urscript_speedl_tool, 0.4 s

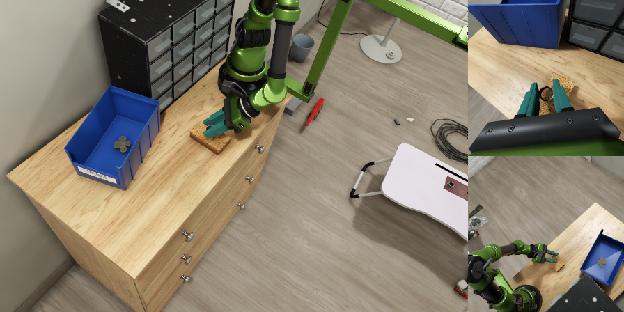R 36 814 642, -71 70 -6, -9 0 100, 29. Camera 885, 11 82 56, 99 -13 0

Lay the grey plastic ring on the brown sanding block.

speedl(in_tool([-0.034, 0.014, 0.024, -0.02, 0.01, 0.05]), a=5)
rq_move(255)
